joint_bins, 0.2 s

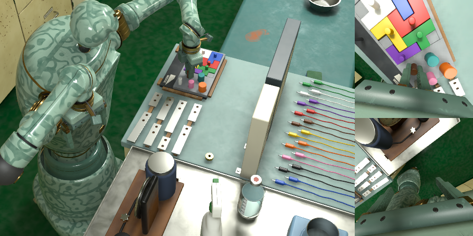R joints 169 67 -97 122 -110 162 -163, 296 -299 267, 0 0 -100, -37 -93 0, 110. L joints 125 65 -99 130 -114 111 -106, 415 262 44, 0 0 -100, 71 -70 0, 16. Torso joints 193. Base. Camera 829 -1051 1359, -22 62 -75, 93 35 2

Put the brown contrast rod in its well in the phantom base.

128 128 128 128 128 128 128 255 128 128 128 128 128 128 128 73 128 128 128 128
